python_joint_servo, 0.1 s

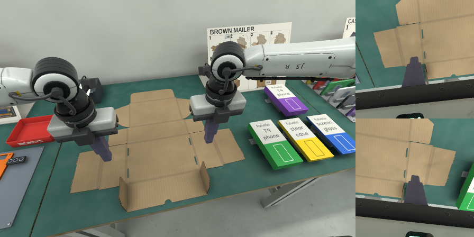R joints 98 38 -102 108 -86 81 -115, 426 -147 101, -1 0 -100, 7 -100 0, 0. L joints 94 43 -98 114 -89 84 -106, 405 163 101, -1 0 -100, 6 -100 0, 0. Torso joints 351. Base. Camera 149 -10 519, 66 -9 -74, -13 -99 0
right.servo_j([1.702, 0.666, -1.782, 1.890, -1.504, 1.416, -2.001])
right.gripper.move(0.000)
left.servo_j([1.649, 0.753, -1.716, 1.992, -1.549, 1.464, -1.844])
left.gripper.move(0.000)
torso.move(0.351)
base.move(0.000, 0.000, 0.000)

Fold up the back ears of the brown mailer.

right.servo_j([1.675, 0.647, -1.777, 1.692, -1.503, 1.419, -2.177])
left.servo_j([1.630, 0.760, -1.713, 1.816, -1.554, 1.461, -2.025])
